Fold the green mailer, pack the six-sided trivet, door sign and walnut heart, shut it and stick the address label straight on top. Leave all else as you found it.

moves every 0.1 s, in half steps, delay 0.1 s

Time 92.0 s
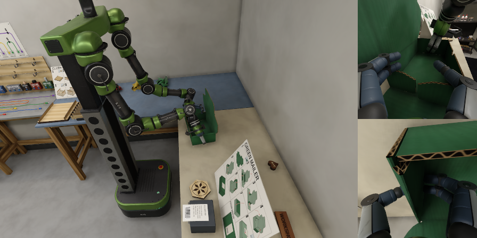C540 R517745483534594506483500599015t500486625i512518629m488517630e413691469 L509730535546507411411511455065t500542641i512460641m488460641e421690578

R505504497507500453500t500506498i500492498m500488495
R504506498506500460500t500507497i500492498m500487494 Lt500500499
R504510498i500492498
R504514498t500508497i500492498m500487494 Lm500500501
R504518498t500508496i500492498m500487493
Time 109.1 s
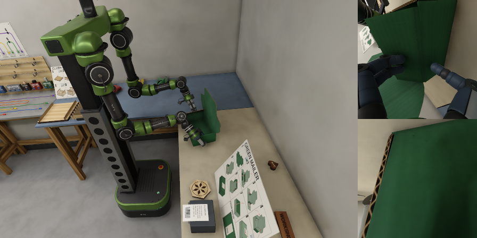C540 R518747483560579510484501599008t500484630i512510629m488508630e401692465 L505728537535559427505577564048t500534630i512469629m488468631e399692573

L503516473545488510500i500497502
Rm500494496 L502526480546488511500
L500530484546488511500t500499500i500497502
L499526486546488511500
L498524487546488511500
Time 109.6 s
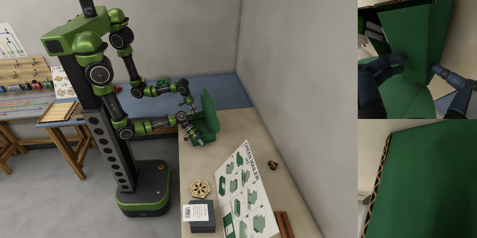C540 R518747483560579509484501599008t500484630i512510629m488507629e402692465 L506732533534581452493553585049t500534629i512467630m488468631e406692571

L496522489546488511500
L496522489546486511500
L497524492546486511500i500500501
L495524493545488513500t500498500
L495520493539490510500t500497500i500501501
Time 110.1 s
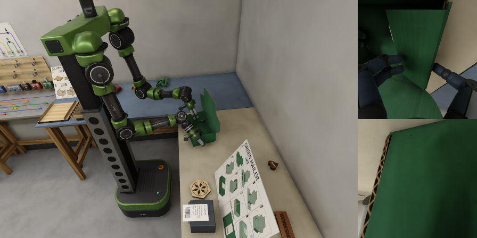C540 R518747483561579509484501599008t500484630i512510629m488507629e402692465 L506736533531594484482522596051t500535630i512466631m488468631e415691565

hold
Lt500496500i500502500
hold
Lt500495499
Li500502499
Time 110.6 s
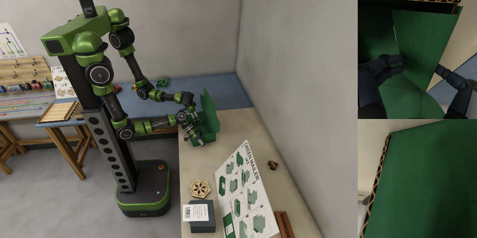C540 R519747483561579510484501599008t500484630i512510629m488507629e401692465 L505738533528596499478508597051t500535630i512467632m488468631e420689560

Rt500503499m500496497 Lt500494499
Rt500501500m500498499
Rt500499500i500501500m500501500 Lt500494499i500502499
Rt500498500i500502500m500502500 Lt500494499i500503499
Rt500497499i500504500m500504500 Lt500494499
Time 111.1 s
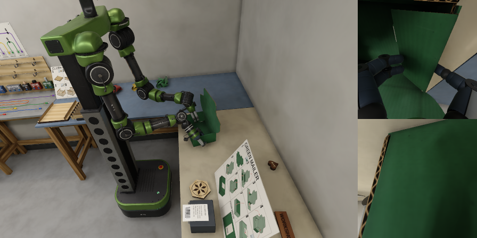C540 R518747483560579510484500599010t500482630i512511629m488508629e401692465 L505738533528596499478508597049t500534630i512467631m488468631e420689560

Rt500497499i500505500m500505500
Rt500497499i500506501m500509501
Rt500497499m500508501
R499496502t500497499i500505501m500508501 Lt500496499
R503480497506490508500t500495500i500506501m500507501 Lt500497499
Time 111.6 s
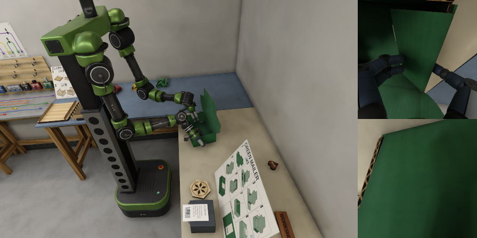C540 R518748483561579510484500599023t500477629i512517630m488517630e401692465 L505738532528596499478508597046t500531630i512468630m488468631e420689560

R507458492512480516500t500495500 Li500502500
R509438487517474523500t500497500 Lt500499499
R509428487521472524500t500502500m500502500 L499502502t500498500i500501500m500503500
R506422487526472525500t500504500 L497506503t500500501m500505500
R505422486529474525500 L496512507i500500501
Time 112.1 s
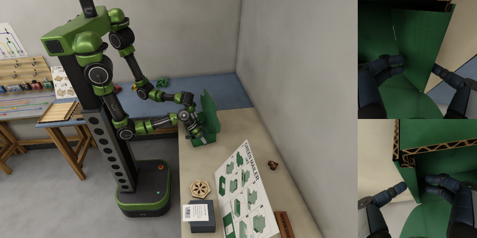C540 R520738481547584526471487595032t500473629i512522630m488523631e403692464 L505738532527596498478508597045t500530629i512468630m488469631e420689560

R504424477530476526500 L494518510497500500500m500505500
R506428463533478526500 L494520513m500508500
R508432443533480526500 L495516512m500512500
R510436429533482523500 L496512507t500496498i500502499m500501499
R506454442525486517500 L498508506503500500500t500495498i500503499
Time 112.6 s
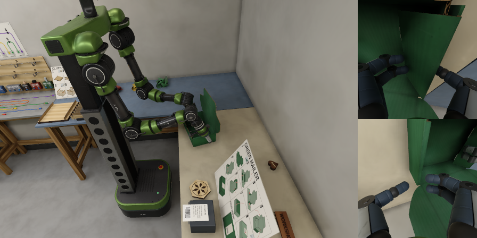C540 R521723475525582551461460583030t500476629i512523630m488523631e414691463 L505741534527596497478509597040t500531630i512468631m488478631e419690562

R503474466 L498508506t500493498i500504499m500498499
L496508505504500501500i500504499m500501500
L496508505504498501500m500503499
L498506506t500497499i500504499m500505499
L498506506503498500500t500496499i500504499m500505498
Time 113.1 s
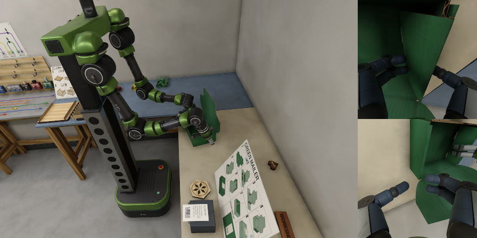C540 R522719469518578559460451577030t500476629i512523630m488523631e422689460 L504743535527596500477507597033t500525628i512473630m488477630e419690562

L496506507503500500500t500496499m500505499
L496506507503500500500t500496499i500503499m500505499
L496506507504500501500t500496500i500504500m500506499
R497498500 L496504507507498501500t500496500m500506499
L498504506509498502500i500503500m500506499
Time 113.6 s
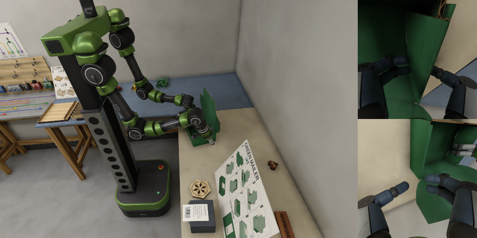C540 R522719469518579559460451577030t500476629i512523630m488523631e422689460 L504744536526596502477504597024t500520627i512477629m488480629e419690562

L498504506509498502500t500495499i500504499m500507498
Lt500495498
Lt500493498i500506498m500509497
Li500506498m500509497
Lt500493498i500506498m500510497
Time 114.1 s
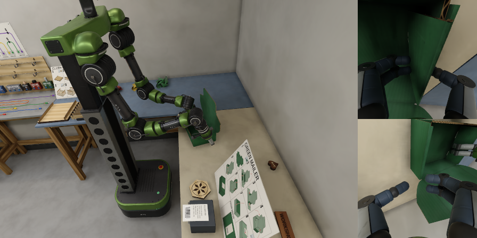C540 R522719469518579559460451577030t500476629i512523630m488523631e422689460 L504745537525597506476500597019t500518627i512480629m488482629e420689561

Lt500493497i500507497m500510496
R499498502 Lt500492497i500507497m500511496
Lt500491497i500508497m500511495
hold
Lt500490496i500508497m500512494
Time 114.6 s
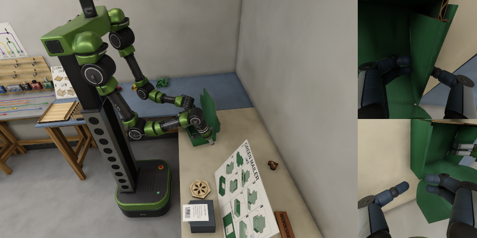C540 R522719469518579559460451577030t500476629i512523630m488523631e422689460 L504745537525597506476500597016t500516627i512482629m488484630e420689561

hold
R496498502 Lt500490495i500509495m500513493
Lt500491496i500509496m500513494
Lt500490495i500509495m500513493
Lt500492497i500507496m500511494
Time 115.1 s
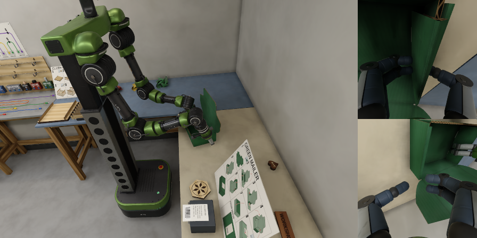C540 R521719469518579559460451577030t500476629i512523630m488523631e421689460 L504745537525597506476500597013t500515627i512484629m488486630e420689561

hold
Lt500494499i500506497m500510495
Lt500492497i500507496m500511494
L499502502502498494500t500490495i500509495m500513492
L499502502506498478500
L502504501509500465500t500489495i500509495m500514492
L502504501510500458500
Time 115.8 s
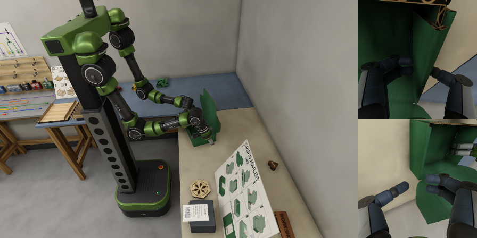C540 R521719469518579559460451577030t500476629i512523630m488523631e421689460 L504745537531595508475500597011t500514627i512485628m488487630e419689561

L502504501510500455500
R499498502 L502504501511500454500
L502508501509500460500
L502510501507500474500
L502516501
